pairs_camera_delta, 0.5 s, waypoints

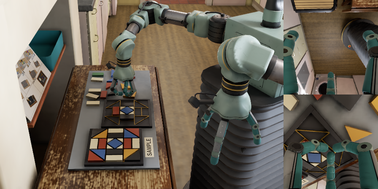R -78 1 1518, -1 85 52, 93 -18 31, 12, tips 0 -15 132, 12 7 132, -12 7 133. L 212 116 866, -1 85 52, -51 -45 73, 142, tips 0 82 147, 71 -41 147, -71 -41 147. Base. Camera 1600, 1 -85 -52

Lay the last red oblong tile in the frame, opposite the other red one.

R: position x=+0 y=+1 z=+1 rotation rx=+0.1 ry=+0.0 rz=+0.0 grip=+2 thumb thumb_x=+0 thumb_y=+0 thumb_z=+0 index index_x=+2 index_y=+1 index_z=+0 middle middle_x=-1 middle_y=+0 middle_z=+0 | L: position x=+0 y=+0 z=+0 rotation rx=+0.0 ry=+0.0 rz=+0.1
